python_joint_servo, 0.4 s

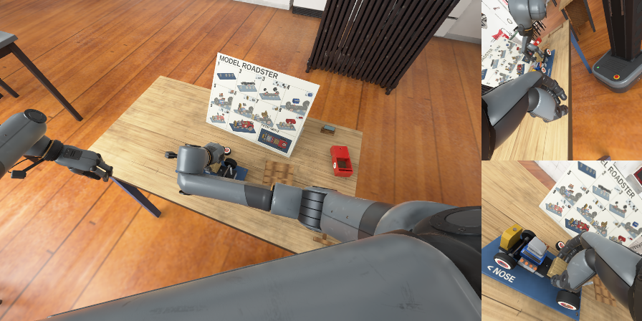R joints 29 8 -60 77 -8 -91 100, 538 -2 71, 0 -1 -100, 81 -59 1, 35, tips 17 19 123, 26 71 125, 6 72 125, -14 43 56. L joints 43 55 -49 54 111 -82 -105, 548 387 104, -1 1 -100, 17 98 0, 11, tips 17 -41 123, 25 -68 125, 6 -68 125, -14 -43 56. Torso joints 794. Base. Head -13 58. Camera 118 -15 735, 52 -12 -85, -22 -98 0
right.servo_j([0.510, 0.134, -1.055, 1.337, -0.135, -1.584, 1.747])
right.gripper.move(0.035)
right.move_thumb(0.017, 0.019, 0.123)
right.move_index(0.026, 0.071, 0.125)
right.move_middle(0.006, 0.072, 0.125)
right.move_ring(-0.014, 0.043, 0.056)
left.servo_j([0.758, 0.961, -0.862, 0.941, 1.946, -1.430, -1.836])
left.gripper.move(0.011)
left.move_thumb(0.017, -0.041, 0.123)
left.move_index(0.025, -0.068, 0.125)
left.move_middle(0.006, -0.068, 0.125)
left.move_ring(-0.014, -0.043, 0.056)
torso.move(0.794)
base.move(0.000, 0.000, 0.000)
head.move(-0.219, 1.007)

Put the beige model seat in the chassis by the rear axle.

right.servo_j([0.509, 0.128, -1.060, 1.311, -0.138, -1.564, 1.757])
right.gripper.move(0.021)
right.move_thumb(0.021, 0.056, 0.111)
right.move_index(0.024, 0.052, 0.119)
right.move_middle(0.006, 0.052, 0.118)
right.move_ring(-0.013, 0.043, 0.056)
left.servo_j([0.759, 0.961, -0.862, 0.939, 1.946, -1.430, -1.837])
left.move_index(0.026, -0.067, 0.125)
left.move_ring(-0.013, -0.042, 0.056)
head.move(-0.216, 1.006)
